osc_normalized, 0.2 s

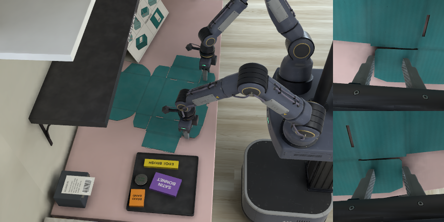R 465 -174 18, 1 6 -100, -17 -98 -6, 47. L 522 164 19, -1 -6 -100, -16 -98 6, 47. Base. Camera 390 1137 1412, 13 -61 -78, -99 -12 -7

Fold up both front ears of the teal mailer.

[-0.075, -0.060, 0.016, -0.001, 0.005, 0.076, 0.16, -0.171, -0.051, 0.015, -0.002, 0.000, 0.072, 0.16, 0.000, 0.000, 0.000]
